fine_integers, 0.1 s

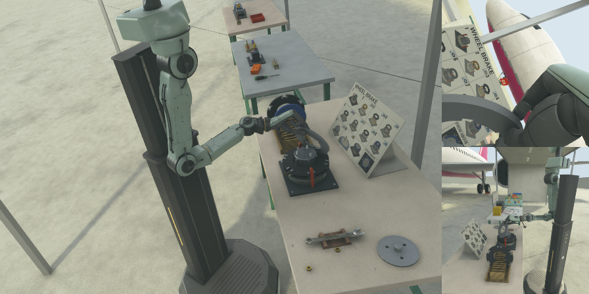R 327 406 255, 74 28 -61, 22 76 61, 0, tips 18 45 148, 23 68 150, 8 54 76, -14 51 68. Base. Camera 1037 -761 1156, -61 56 -56, 75 63 -19
32676,40626,25465,6026,22330,6616,0,1782,4463,14790,2259,6845,15011,805,5419,7591,-1354,5128,6755,0,0,0

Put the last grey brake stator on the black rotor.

32204,38433,24304,6216,22096,7220,0,2982,7563,13390,2784,3814,13546,801,5333,7640,-1349,5049,6800,-1,-1,1
